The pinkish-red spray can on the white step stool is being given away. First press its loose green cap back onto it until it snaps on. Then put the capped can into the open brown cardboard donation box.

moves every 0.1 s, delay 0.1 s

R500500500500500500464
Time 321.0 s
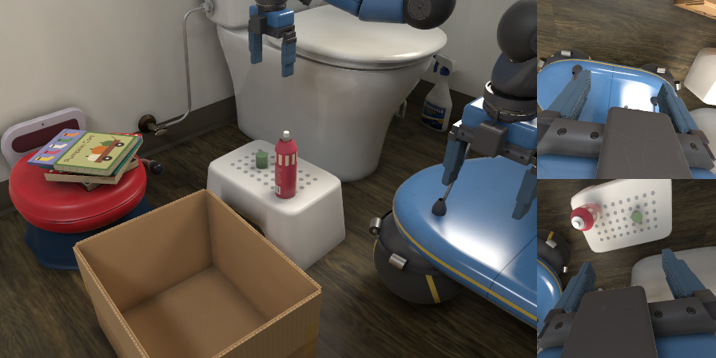C534 R501602511500600500433500574094e570555472 L575600387500600500433500574094e654557383

R499506503499501501500
R496514508497503503500
R494521512496504505500
R493526514496504506500
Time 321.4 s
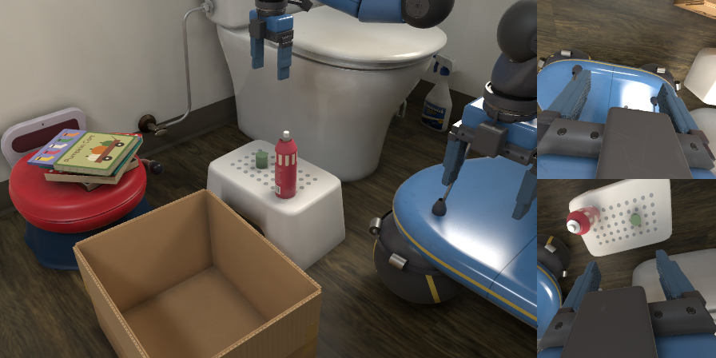C534 R499607514496600496436500576064e569554474 L575600387500600500433500574094e654557383

R493525514496504505500
R494520511497505505500
R496512507498504504500
hold
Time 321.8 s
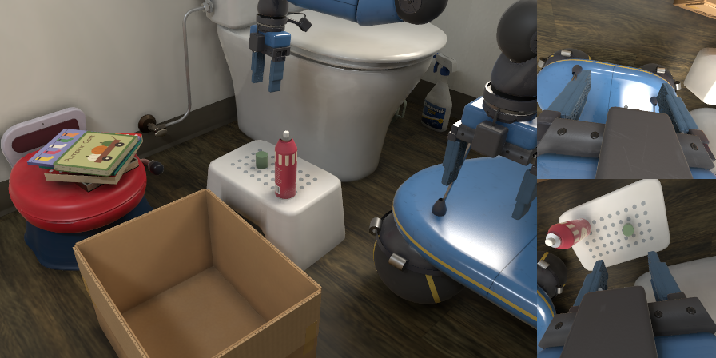C534 R497617518489599491441500580058e568554477 L575600387500600500433500574094e654557383

hold
hold
hold
R500502500 L500502500
R500507500e501507500 L500507500e500507500
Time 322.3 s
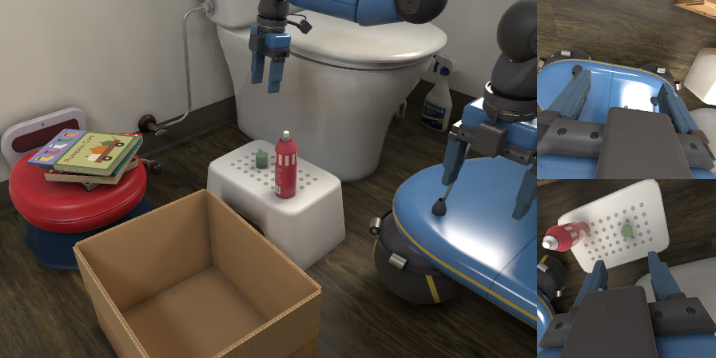C534 R496617519488599491441500580058e568554477 L575600387500600500433500574094e654557383

R500514500e501516500 L500514500e500516500
R500520500e501521500 L500520500e500521500
R500524500e500521500 L500524500e501521500
R500525500e500520500 L500525500e501520500
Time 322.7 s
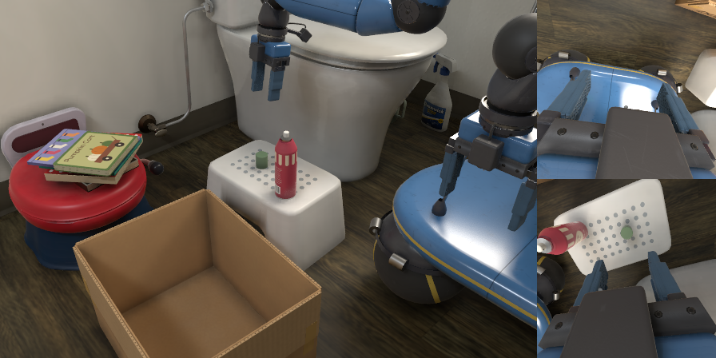C534 R497624519488599491441500580058e568562477 L575607387500600500433500574094e654565383

R500522500e500520500 L500522500e501520500
R500520500e500520500 L500519500e500520500
R500519500e500520500 L500519500e500520500
R500518500e501520500 L500519500e500520500
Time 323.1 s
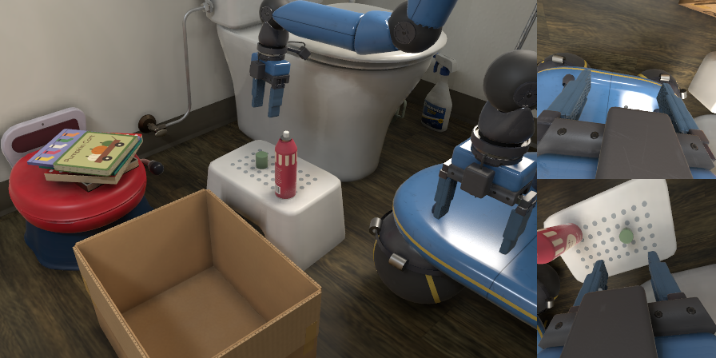C534 R496634519488599491441500580058e568571477 L575617387500600500433500574094e654574383

R500519500e501520500 L500519500e500520500
R501520500e501520500 L500519500e500520500
R501519500e501520500 L500519500e500520500
R500518500e500520500 L500518500e500520500
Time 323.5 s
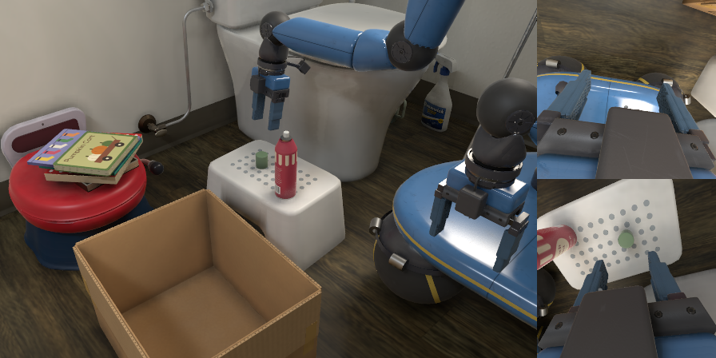C534 R497643519488599491441500580058e568580477 L575626387500600500433500574094e654583383

R500516500e500520500 L500515500e500520500
R500509500e500516500 L500509500e499516500
R500503500
hold
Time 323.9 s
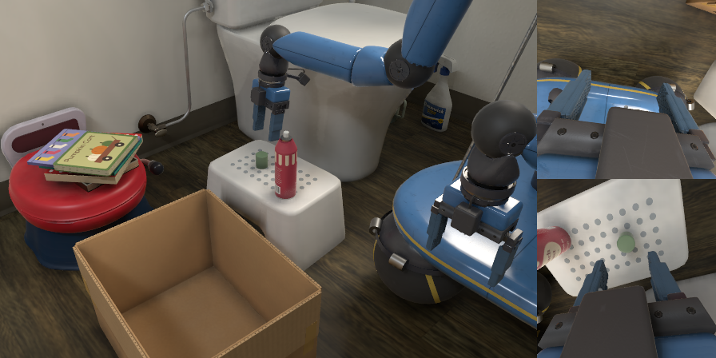C534 R497649519488599491441500580058e568586477 L575632387500600500433500574094e653589383

hold
hold
L501501500
R499503500
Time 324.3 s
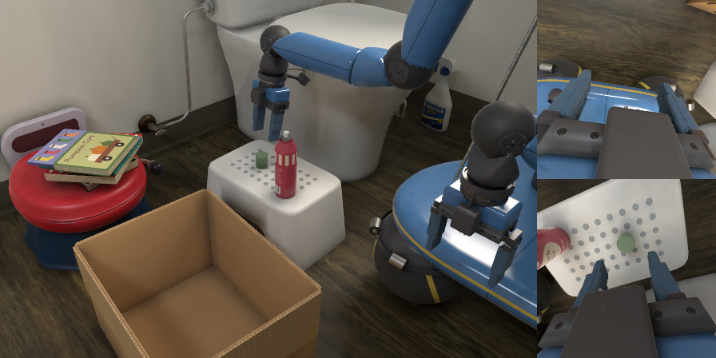C534 R497649519488599491441500580058e568586477 L575632387500600500433500574094e654589383

R498512499 L500500500
R497521497
R496528496
R496530496
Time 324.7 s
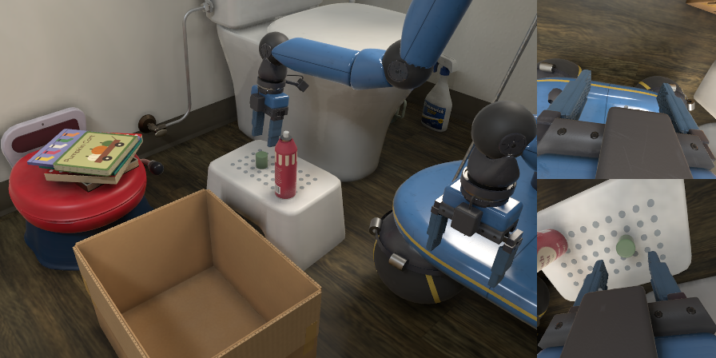C534 R495657518488599491441500580058e566586477 L575632387500600500433500574094e654589383

R497526497
R497520498500499501500
R498514498
R499509498
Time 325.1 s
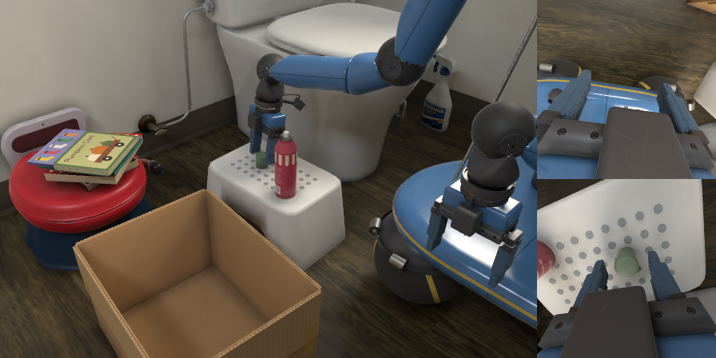C534 R494667517488599491440500580058e564585479 L575632387500600500433500574094e654589383

R499504499
hold
hold
R501500500500500500460
R501500500500500500460
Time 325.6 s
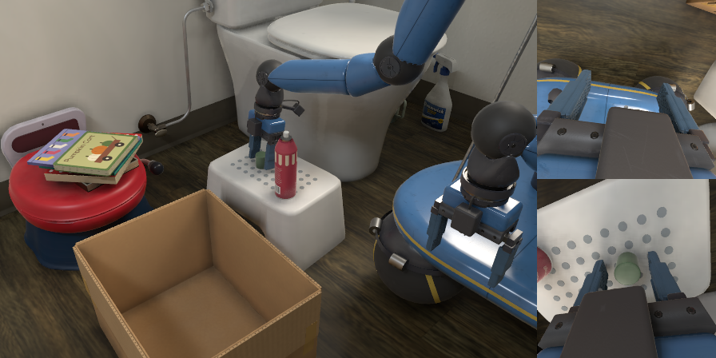C534 R494668516488599491440500580058e564585479 L575632387500600500433500574094e654589383

R500500501500500500460
R500500500500500500460
R500499500500500500465
hold
